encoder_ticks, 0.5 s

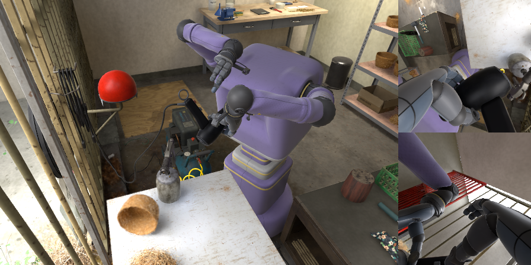R joints 145 9 -95 97 43 -64 73, 566 89 529, 80 10 -59, 49 47 73, 83, tips 17 -11 104, 26 92 107, 7 92 107. L joints 125 24 -92 58 140 -106 151, 569 110 392, -9 -89 -45, 47 -44 76, 49, tips 18 -8 106, 26 -73 106, 7 -73 106. Torso joints 223. Camera 1132 566 923, -56 -54 -62, -70 72 0
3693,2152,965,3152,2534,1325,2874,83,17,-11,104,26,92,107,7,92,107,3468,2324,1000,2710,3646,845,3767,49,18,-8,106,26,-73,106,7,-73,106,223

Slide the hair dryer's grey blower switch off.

3672,2151,955,3149,2485,1342,2886,83,17,-11,104,26,92,107,7,92,107,3469,2336,1004,2726,3644,860,3768,34,19,-37,101,26,-51,101,7,-60,104,223
